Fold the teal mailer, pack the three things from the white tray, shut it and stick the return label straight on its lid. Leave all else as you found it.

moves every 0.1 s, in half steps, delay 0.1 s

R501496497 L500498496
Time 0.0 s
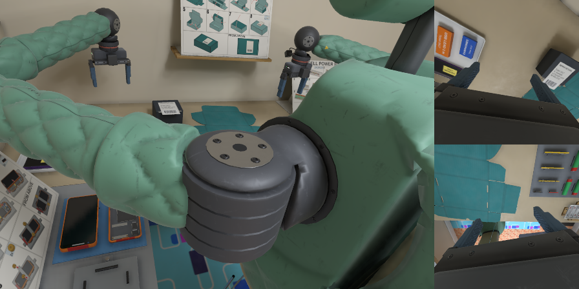C534 R585596502500600500584500555110e707558473 L410603488500600500584500555110e387561364

B496500500
R498496496 B486499500
L502494495 B472497500
B459496500
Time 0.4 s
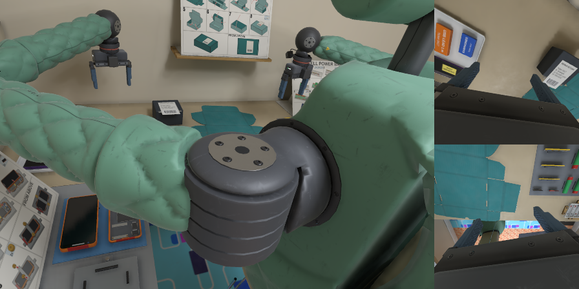C534 R586596501500600499584500555110e709558471 L411604487500600499584500555110e389561362

B450496500
B443495500
R497498499 L497500499 B440495500
B439495500
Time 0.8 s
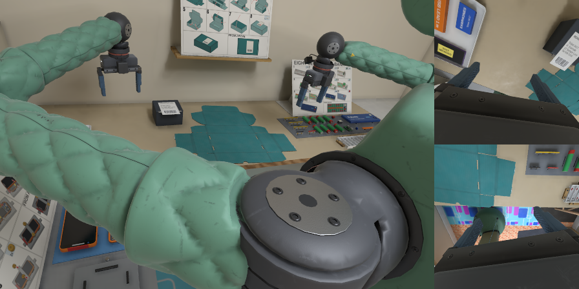C534 R602595481500600500584500555110e722558454 L426602467500600500584500555110e401561345

B444495500
B453496500
B463497500
B477498500
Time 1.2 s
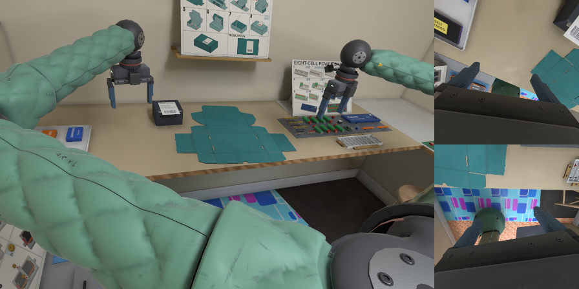C534 R616595463500600500584500555110e735558437 L440602450500600500584500555110e416561327

B490499500
hold
hold
hold
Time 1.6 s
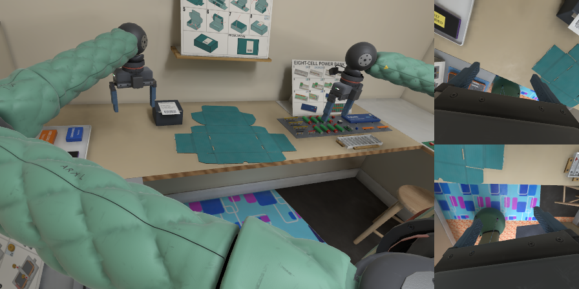C534 R617596461500600499584500555110e739558432 L442604447500600499584500555110e421562323

hold
hold
hold
hold
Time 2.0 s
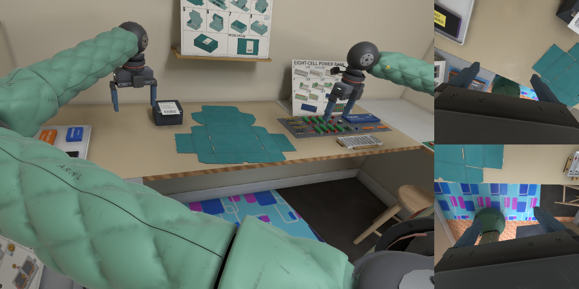C534 R618595460500600500584500555110e740558431 L443602446500600500584500555110e420561322

hold
hold
R489502501500502500490 L524502494500514500460
R480508508500504500500 L548508493500530500460
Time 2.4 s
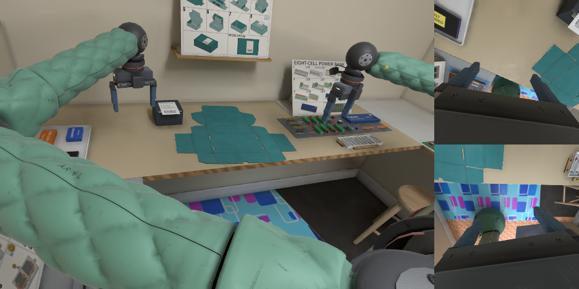C534 R617596461500600500584500555110e739558432 L442603447500600500584500554110e420561322

R468514517500506500500 L561512495500538500460
R462518522500506500500 L562512497500538500460
R457520520500506500500 L562512497500538500460
R455520521502508499500 L561512495502538499460
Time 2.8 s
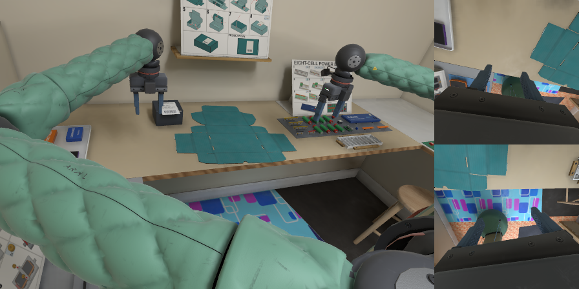C534 R610600465500600499586500551100e734560437 L455606446500600500596501529051e421563324

R454520524503508501500 L560512494502538499460e511510521
R454520524501508502500 L562512493500538500500e513508525
R456522523500508500500 L563512494499538498500e516510530
R454522524502510499500 L563512494499538498500e517510532
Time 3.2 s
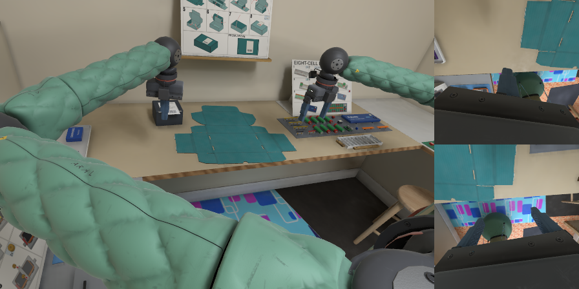C534 R602604470500600500588500547100e725563444 L467609446499600500600501505000e423564327

R454522524502508499500 L561512495500536500500
R456520523500508500500 L559510496500536500500
R454520524501508502500 L563512494500538500500
R453520522501508502500e445514529 L563512494500538500500
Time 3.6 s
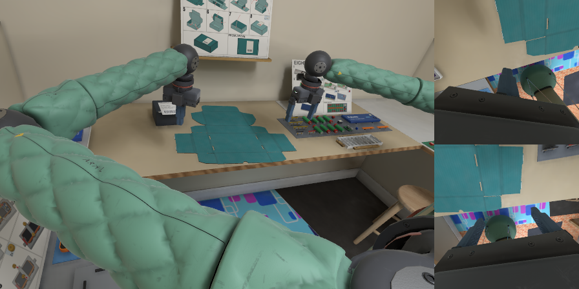C534 R591610477500600499592500540100e715567450 L482612445500600500596500474000e425566332

R456520523502508499500e449514527 L560512494500538500500
R454520524502508499500e444516527 L560512494501538497500
R453522522501508502500e443516525 L563512494501538497500
R454520524501508502500 L559510496500536500500
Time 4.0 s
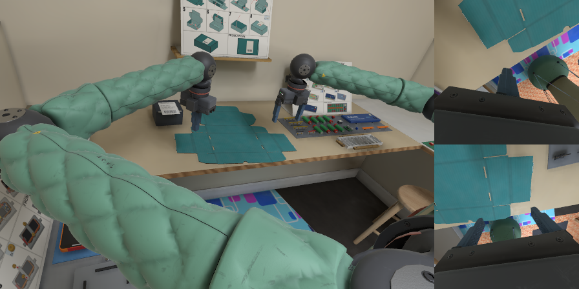C534 R581616482500600500594500534100e705569455 L495616445500600500585500447000e428568337

R457520525502508499500 L561510495500538500500
R456522523502508499500 L563512494500538500500
R456524523501508502500 L561512495500536500500
R457526522501508502500 L561512495500536500500
